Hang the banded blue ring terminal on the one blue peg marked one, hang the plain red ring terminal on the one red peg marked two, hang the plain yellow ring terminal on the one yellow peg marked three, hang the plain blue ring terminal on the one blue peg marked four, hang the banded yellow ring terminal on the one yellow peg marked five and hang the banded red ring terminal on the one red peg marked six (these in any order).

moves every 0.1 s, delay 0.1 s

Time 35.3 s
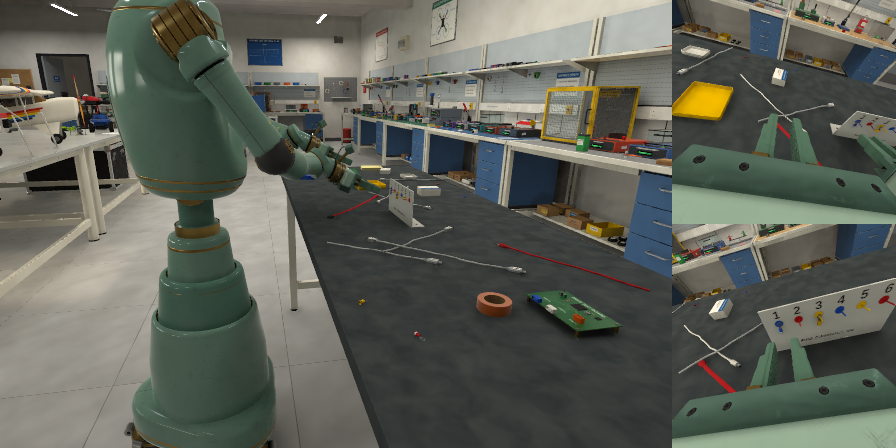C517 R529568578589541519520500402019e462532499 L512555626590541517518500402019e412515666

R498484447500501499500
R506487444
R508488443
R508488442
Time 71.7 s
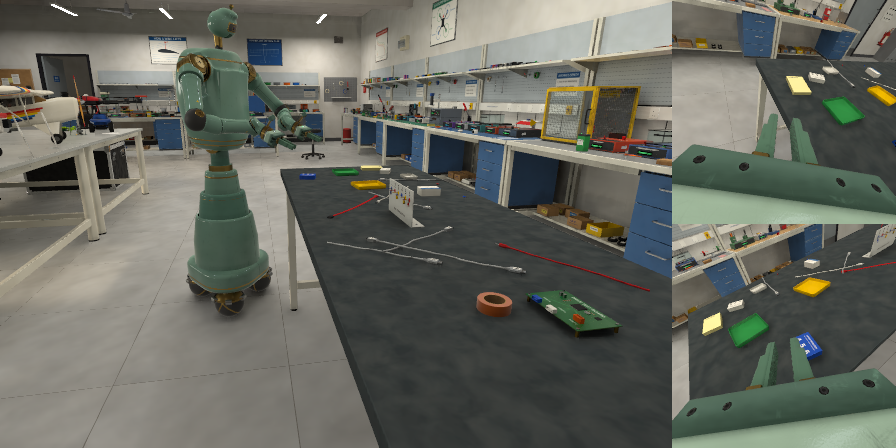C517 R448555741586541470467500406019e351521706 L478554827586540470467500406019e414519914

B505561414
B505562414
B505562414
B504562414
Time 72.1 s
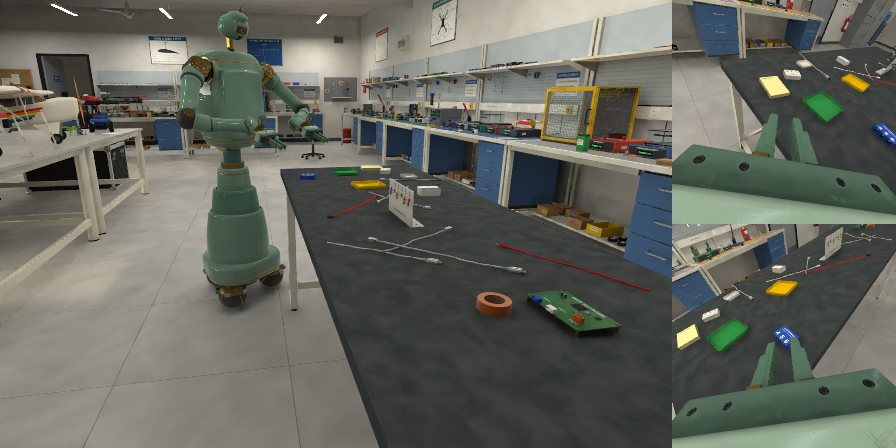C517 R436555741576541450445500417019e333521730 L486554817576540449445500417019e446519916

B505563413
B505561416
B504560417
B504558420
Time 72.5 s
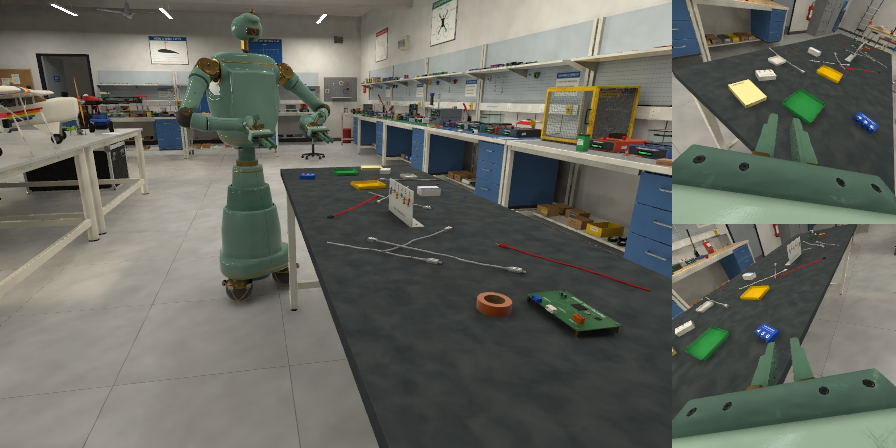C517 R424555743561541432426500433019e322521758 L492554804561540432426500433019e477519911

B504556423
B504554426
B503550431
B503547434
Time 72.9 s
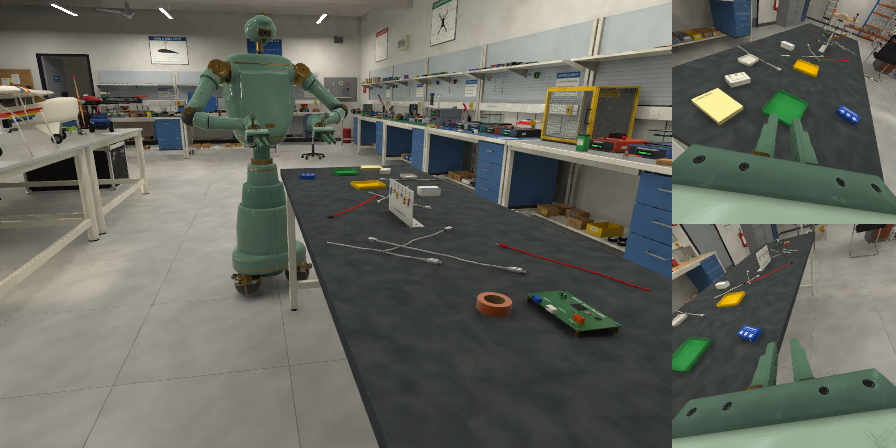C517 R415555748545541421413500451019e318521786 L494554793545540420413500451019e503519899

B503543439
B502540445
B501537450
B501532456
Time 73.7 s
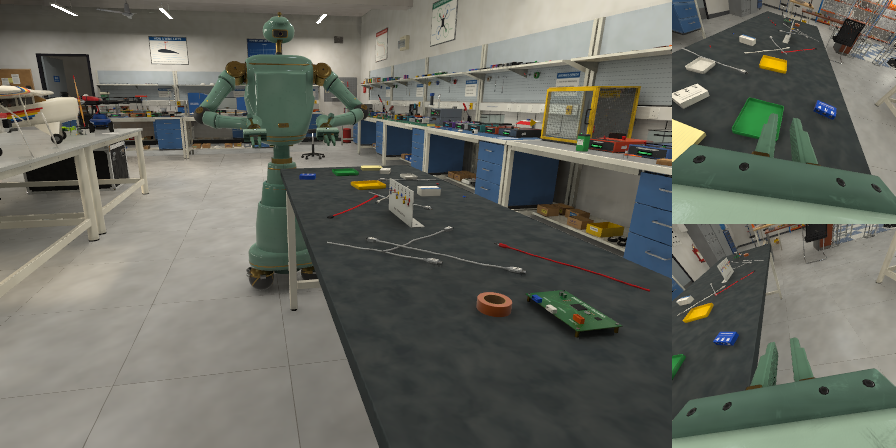C517 R404555756521541411403500477019e323521821 L492554777521540411403500477019e533519876

B500508489
hold
hold
hold
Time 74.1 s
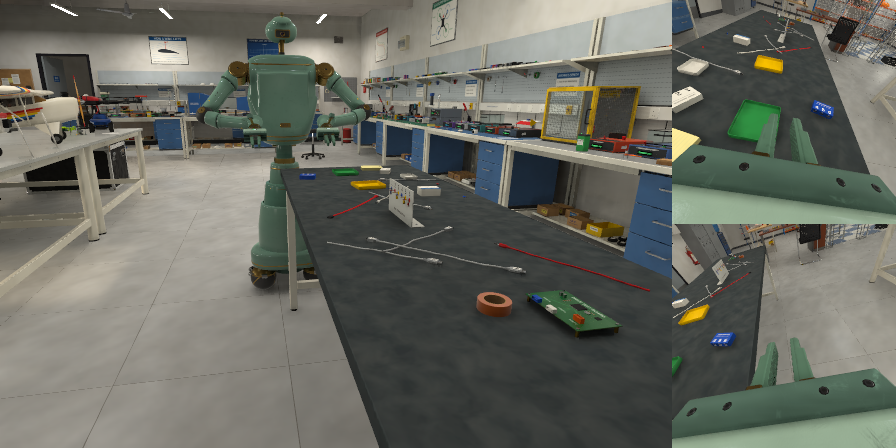C517 R403555757519541411402500480019e324521826 L492554776519540410402500480019e536519872

hold
hold
B500503500
B500507500
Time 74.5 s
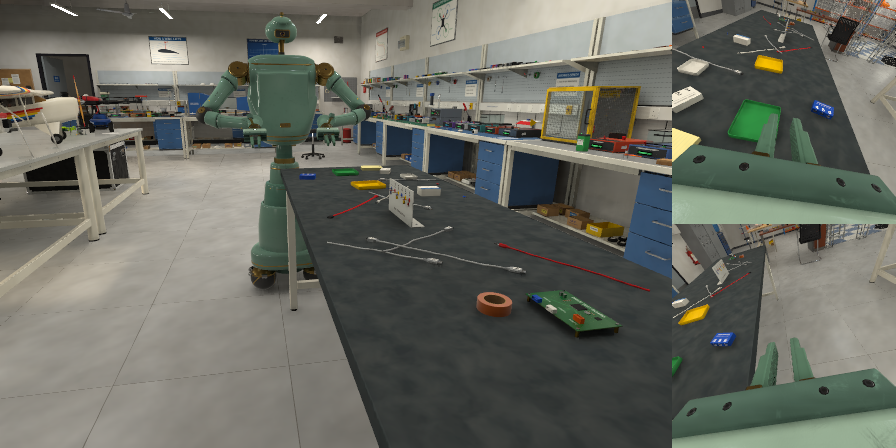C517 R403555757519541411402500480019e324521826 L492554776519540410402500480019e536519873

B500513500
B501518500
B501524499
B501529499
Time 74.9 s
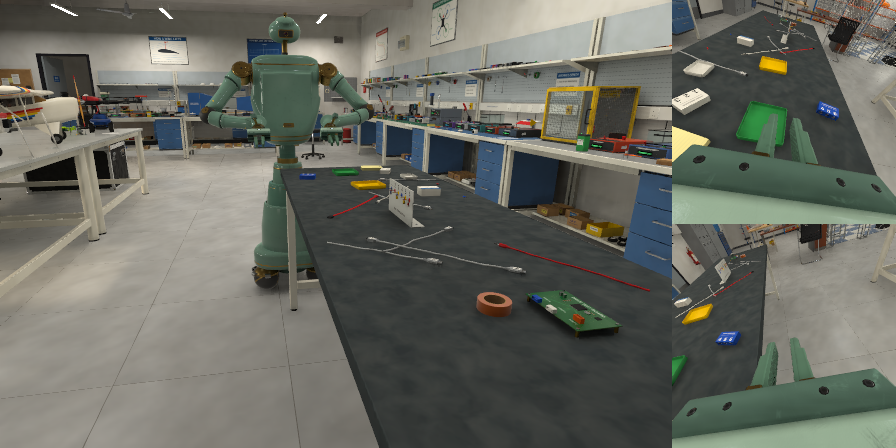C517 R409555758519541411402500480019e329521827 L498554777519540410402500480019e541519873

B501534500
B501539500
B501543500
B502547500
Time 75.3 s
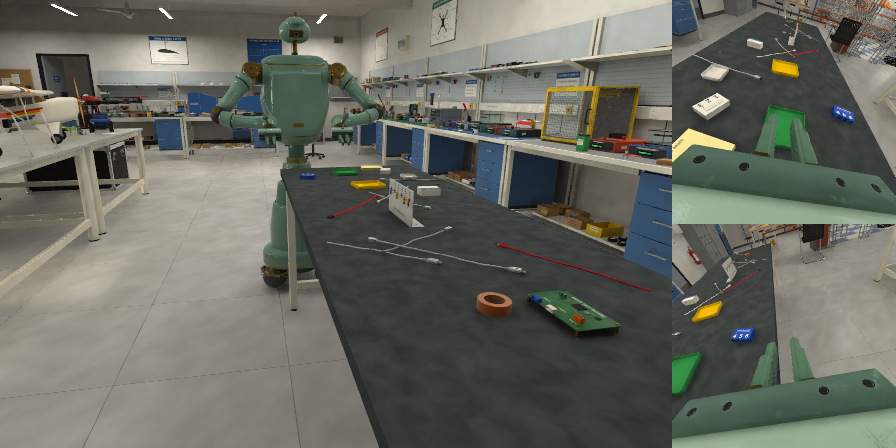C517 R424555761519541411402500480019e342521829 L513554780518540410402500480019e554519876

B502551500
B502554499
B502557499
B502559500
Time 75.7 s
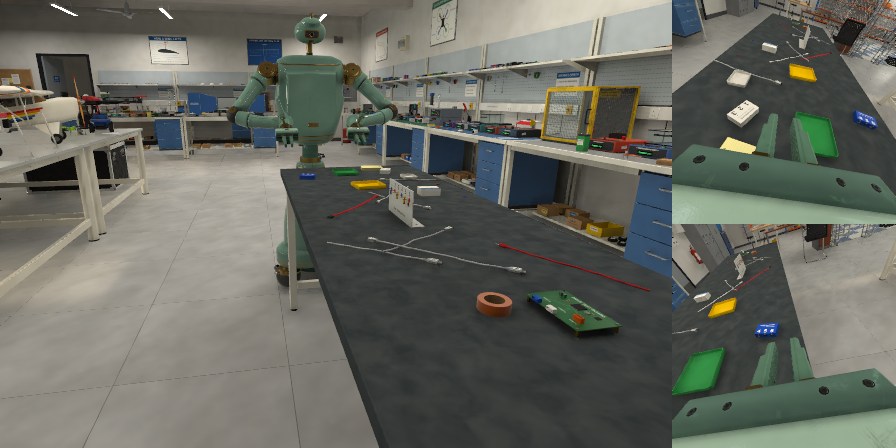C517 R445555765518541411402500480019e363521833 L534554783518540410402500480019e575519879

B502560500
B502562499
B502563499
B502563500
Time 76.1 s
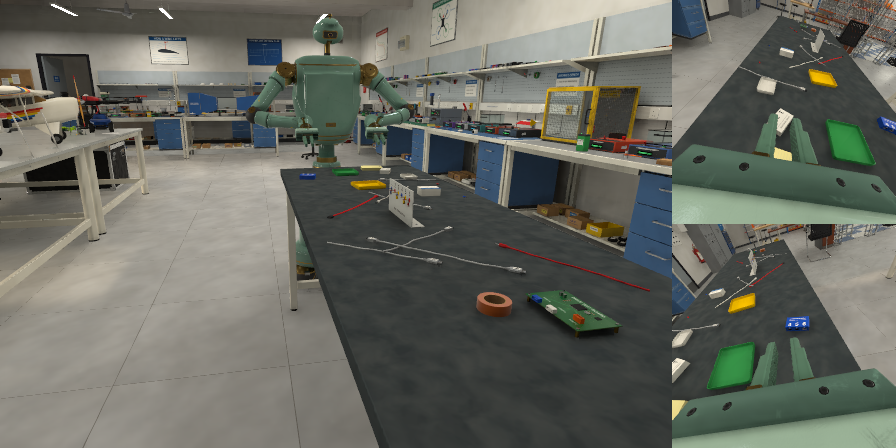C517 R470555769518541411402500480019e387521837 L559554787518540410402500480019e600519883

B502564500
B502564499
B502561499
B502560500
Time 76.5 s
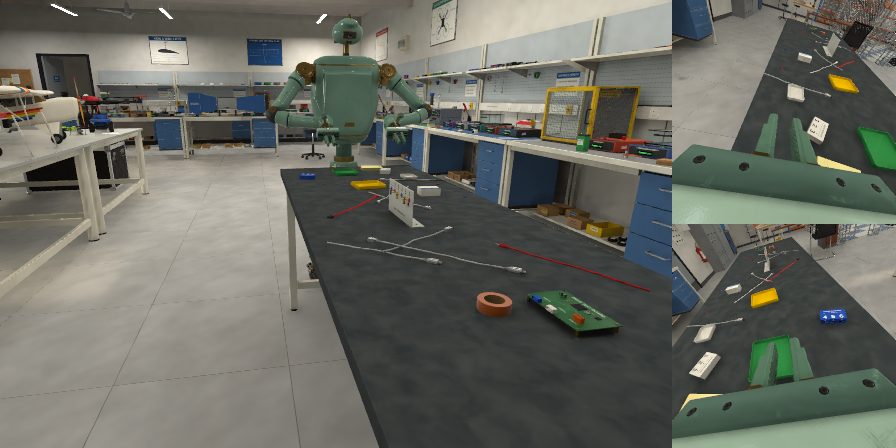C517 R496555773518541411402500480019e414521842 L585554792518540410402500480019e626519887

B502558500
B502555500
B501552500
B501550499
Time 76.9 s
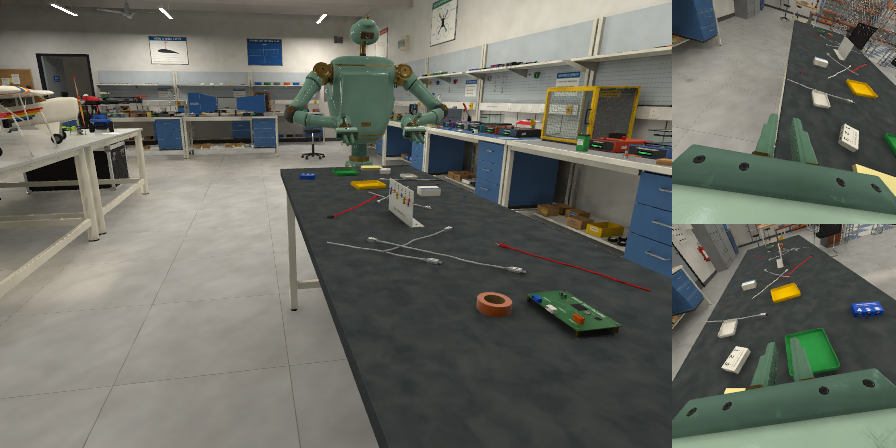C517 R519555777518541411402500480019e437521846 L608554796518540410402500480019e650519891

B501545499
B502542500
B502537500
B501533500
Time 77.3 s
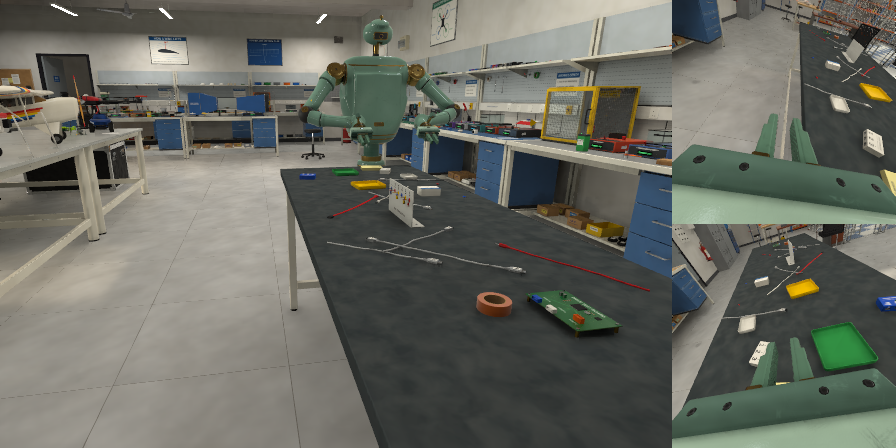C517 R537555781518541411402500480019e456521849 L627554799518540410402500480019e669519895

B500527500
B501522500
B501516500
B500511500
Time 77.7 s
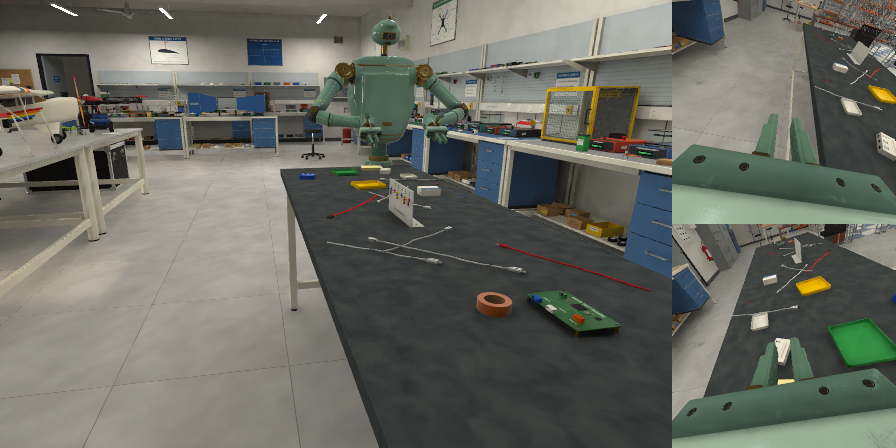C517 R548555782518541411402500480019e468521851 L637554801518540410402500481019e681519896

B500506500
B500503497
B500505492
B500510486
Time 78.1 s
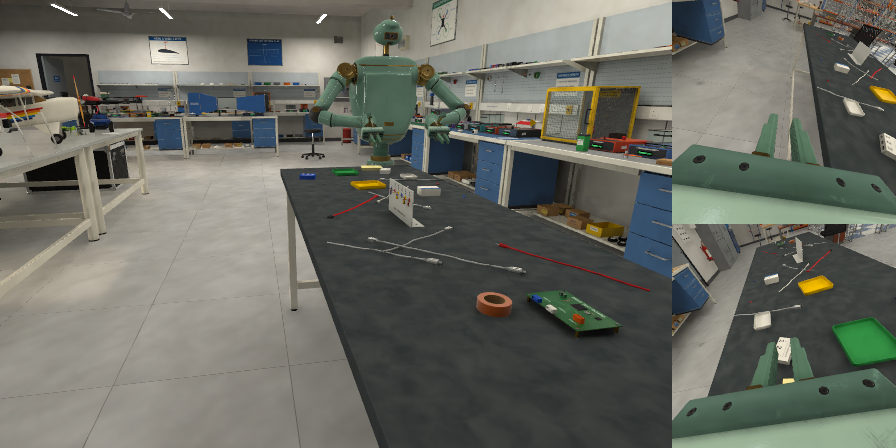C517 R550555783517541410402500481019e471521852 L639554800517540410402500481019e684519897

B500515479
B501519472
B501524465
B501529458
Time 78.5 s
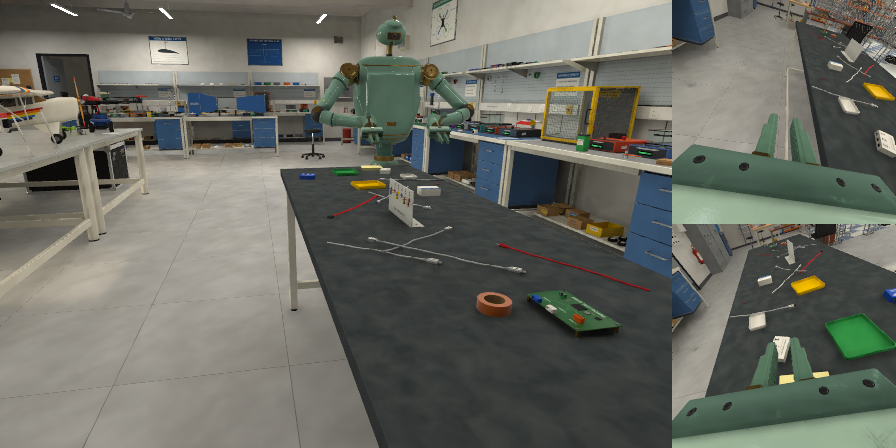C517 R547555785511541409401500488019e473521859 L638554797511540409401500488019e688519891

B501534452
B502538447
B502542441
B503545436
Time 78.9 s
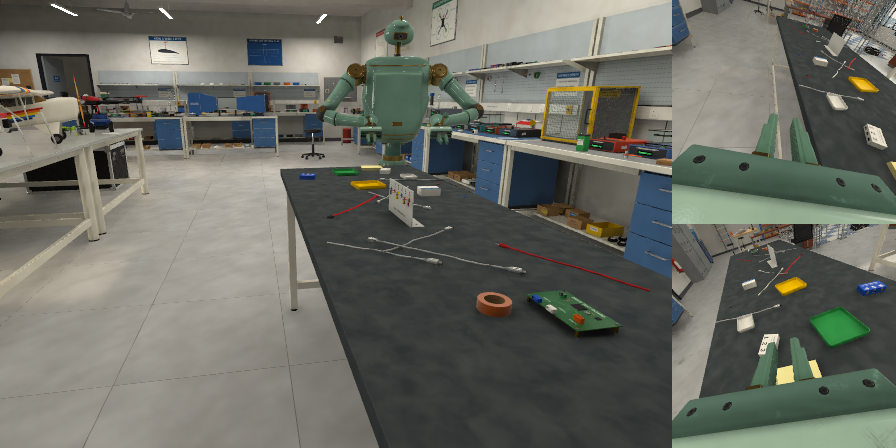C517 R543555791498541409400500502019e480521874 L634554790498540408400500502019e697519877

B503549431
B503551427
B504555422
B504556420
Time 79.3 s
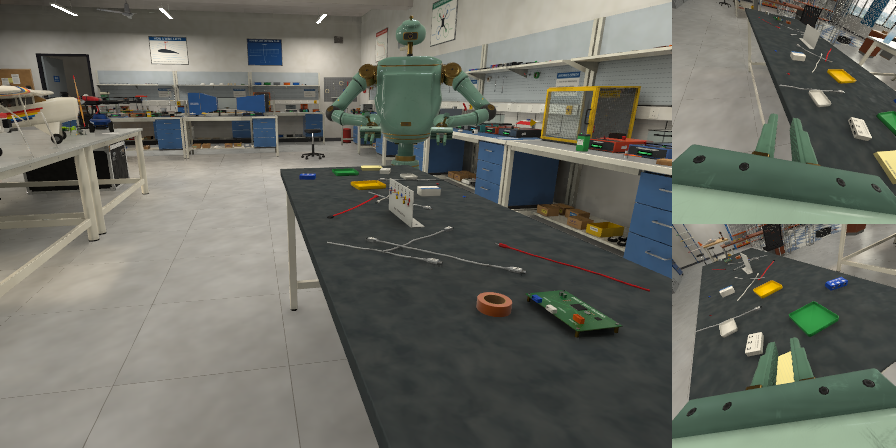C517 R539555801480541411402500522019e493521894 L628554781480540411402500522019e707519854

B504559416
B505560415
B505561414
B505561413
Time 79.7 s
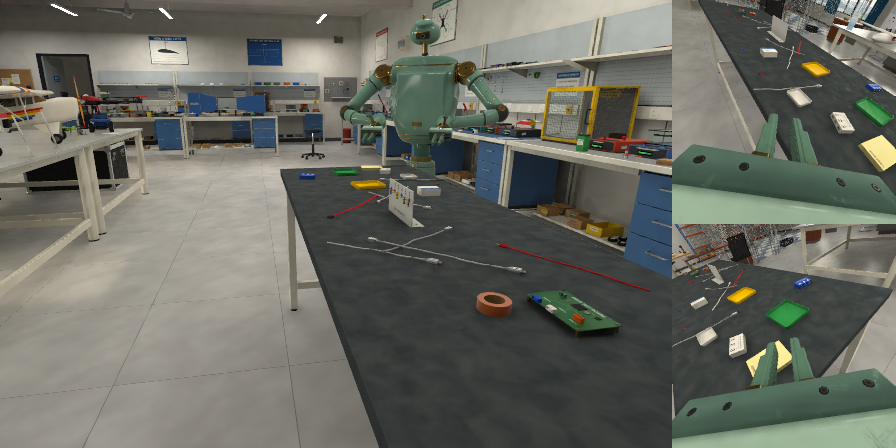C517 R537555813459541418411500545019e514521914 L618554772459540418411500545019e712519824

B505563411
B505563411
B505562412
B505560414
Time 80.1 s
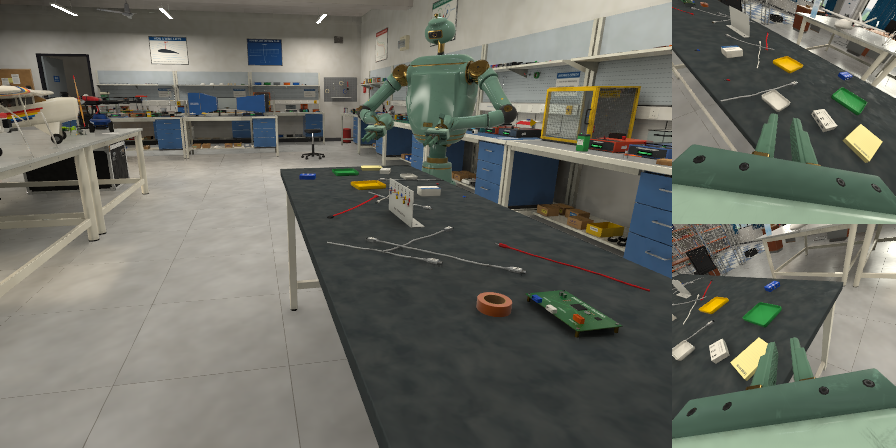C517 R537555825440541432425500566019e541521929 L606554765439540431425500566019e710519792

B504560414
B504558418
B504556421
B504553425
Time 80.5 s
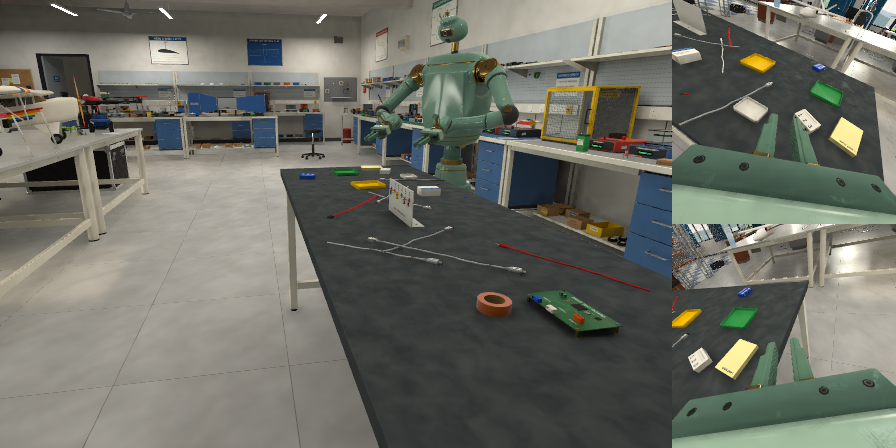C517 R541555837425541448443500582019e570521937 L593554762424540448443500582019e700519762

B504551427
B503547433
B502544438
B502540443
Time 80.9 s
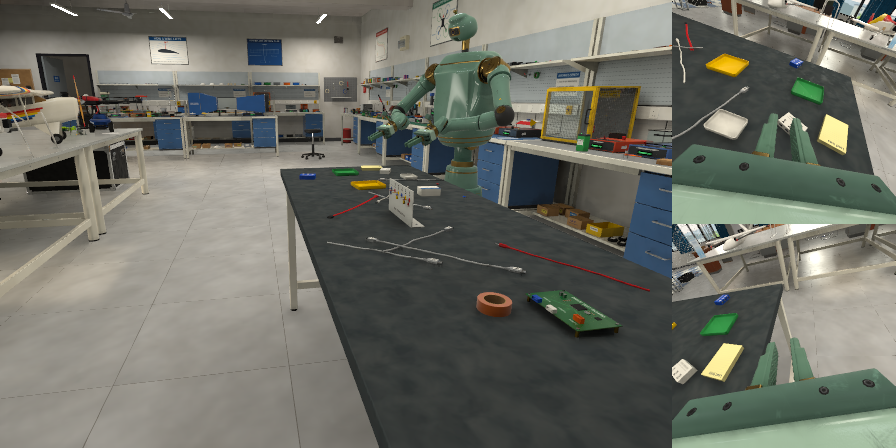C517 R546555846416541465461500592019e595521937 L581554762415540465462500592019e686519740

B502536449
B501532455
B501528460
B501523467
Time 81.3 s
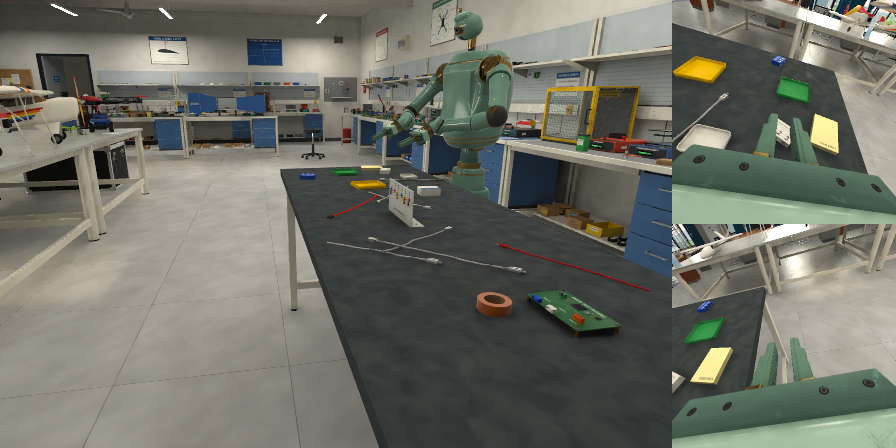C517 R550555852412541477475500597019e614521934 L573554764411540477475500597019e673519726

B500518474
B500513481
B500509488
hold
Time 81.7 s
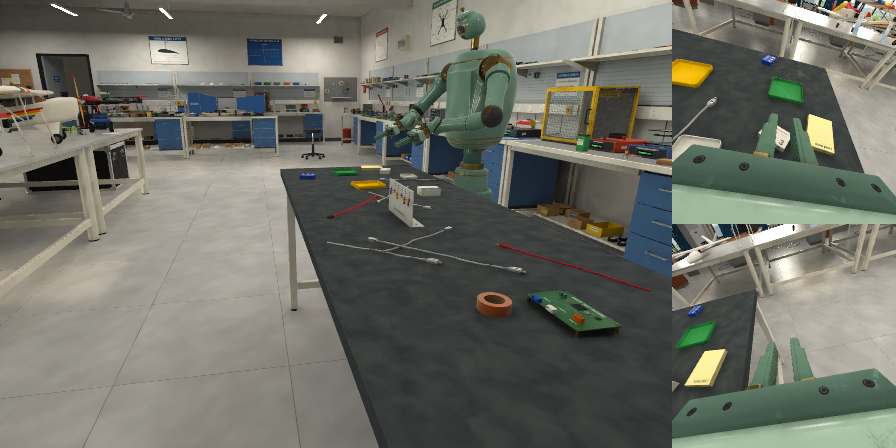C517 R553555854410541484482500598019e623521932 L569554765410540484482500598019e665519719

hold
hold
hold
hold
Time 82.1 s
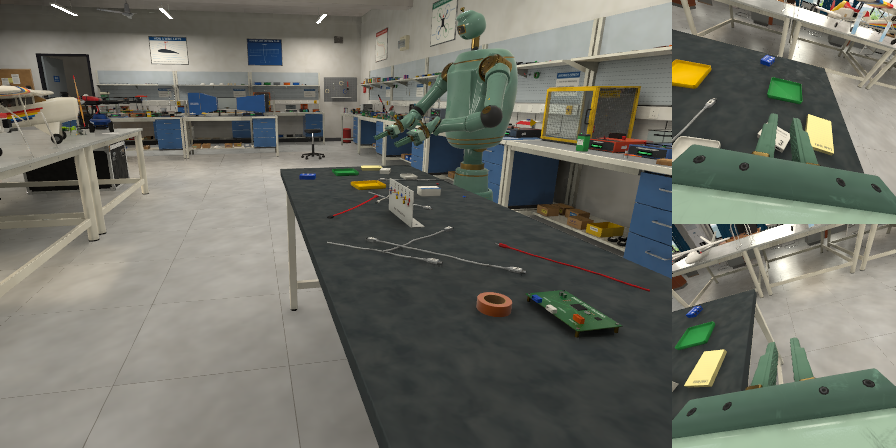C517 R553555854410541484482500598019e624521932 L569554765410540484483500598019e664519718

hold
B500503501
B500509502
B500515504
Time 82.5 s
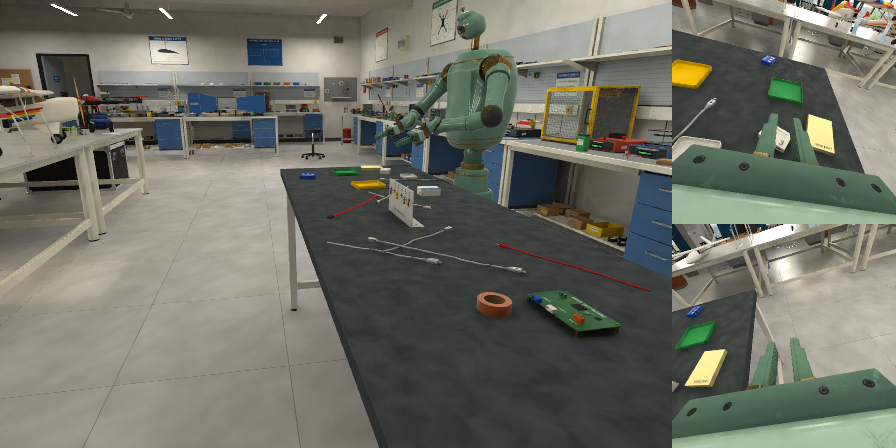C517 R553555854410541484482500598019e624521931 L569554764410540484482500598019e665519718

B500521507
B501528509
B501533510
B500538511
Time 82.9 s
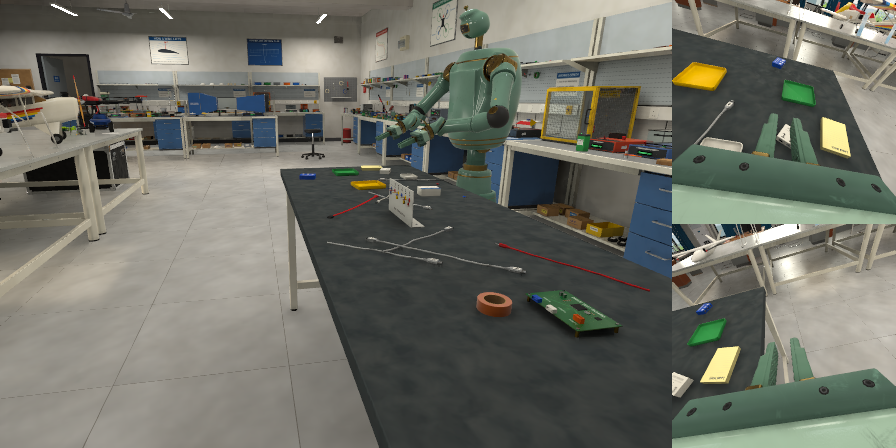C517 R554555841411541482480500598019e624521922 L573554752410540482480500598019e668519709

B500544513
B500548515
B500552516
B501555517
